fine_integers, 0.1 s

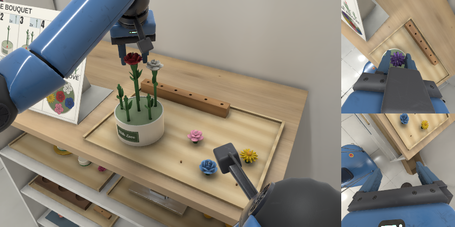R 332 -196 985, 44 19 -88, 84 -42 34, 94. L 586 189 1050, 28 26 -92, 67 -74 -1, 40. Base. Camera 90 -211 1375, 67 40 -62, 51 -86 -1
33151,-19609,98468,24589,16399,7478,9400,58572,18944,104990,-27475,-10553,-5506,4033,0,0,0

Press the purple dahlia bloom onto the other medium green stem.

33147,-19617,98460,24589,16399,7480,9400,58618,18928,105011,-27490,-10570,-5583,3051,4,-2,1
